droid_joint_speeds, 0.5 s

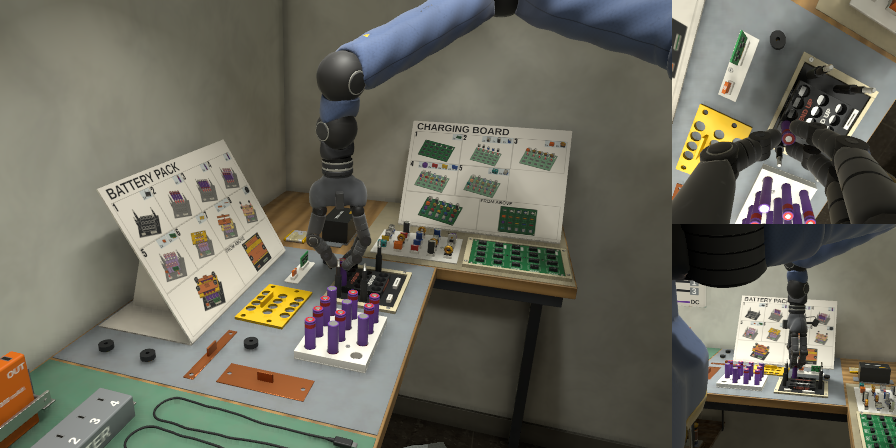R joints 112 44 -127 106 -67 10 -52, 735 -321 877, -3 -2 -100, -93 -36 4, 7, tips 0 -15 177, 15 17 178, -15 13 177. Torso joints 664. Base. Camera 459 615 1320, 27 -90 -35, -96 -30 1

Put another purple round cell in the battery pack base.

[0.00, 0.00, 0.00, 0.00, 0.00, 0.00, 0.00, 0.88, 0.000, -0.009, 0.000, 0.000, 0.003, 0.000, 0.000, 0.009, 0.002, 0.000, 0.000, 0.000, 0.000]
